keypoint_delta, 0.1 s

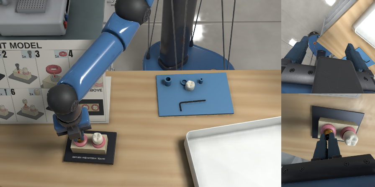R -199 937 402, 0 100 -1, 97 0 25, 8. L 600 773 552, 0 100 0, -83 0 -56, 94. Base. Camera 1039, -1 86 51, 100 1 0

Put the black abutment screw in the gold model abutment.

R499500502510501511495501489 L500500500 B500500500
